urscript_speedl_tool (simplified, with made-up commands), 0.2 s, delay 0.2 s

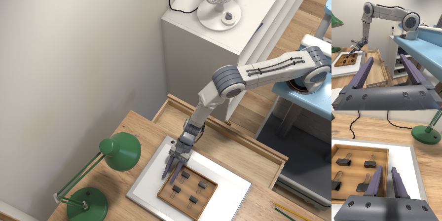R -61 1483 439, -43 62 -66, -84 0 54, 28. L 553 1217 395, -65 18 74, 73 -13 67, 80. Camera 1630, -4 89 45, 100 5 0

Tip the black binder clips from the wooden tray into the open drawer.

right: speedl(in_tool([0.000, 0.000, 0.000, 0.00, 0.00, 0.00]), a=5)
right: rq_move(255)
left: speedl(in_tool([0.000, 0.000, 0.000, 0.00, 0.00, 0.00]), a=5)
left: rq_move(0)
